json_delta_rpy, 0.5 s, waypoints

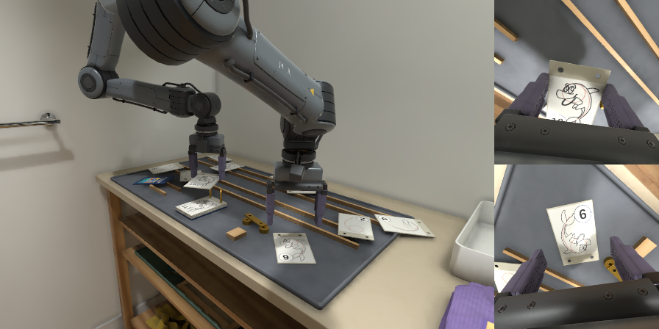R 110 -296 81, 0 0 -100, -70 71 0, 94. L 148 56 89, 1 0 -100, 53 -85 0, 79. Base. Camera -378 -634 372, 68 68 -28, 71 -71 1

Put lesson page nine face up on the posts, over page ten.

{"right": {"position": {"x": -0.3, "y": -0.1, "z": 0.0}}, "left": {"position": {"x": -54.2, "y": -44.6, "z": -5.3}, "rotation": {"roll": -0.2, "pitch": 0.1, "yaw": -32.7}, "grip": 0.76}, "base": {"forward": 0.0, "left": -0.1, "turn_left": 0.0}}
